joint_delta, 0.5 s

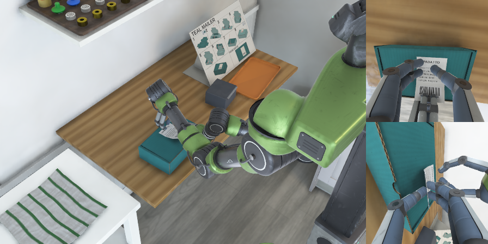R joints -34 6 101 -9 -88 23, 587 41 986, 86 15 -49, 48 8 87, 0, tips 0 -7 145, 12 6 146, -12 6 146. L joints -11 33 74 32 -90 110, 673 64 997, 8 9 -99, 12 -99 -8, 14, tips 0 16 145, 12 -15 146, -12 -15 147. Torso joints 716. Base. Camera -238 852 2221, 50 -49 -71, -70 -71 0

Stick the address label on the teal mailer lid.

R500500500500501500500t500506497i500494497m500493497 L500495470500530481500t500500500i500500500m500500500 B500500500
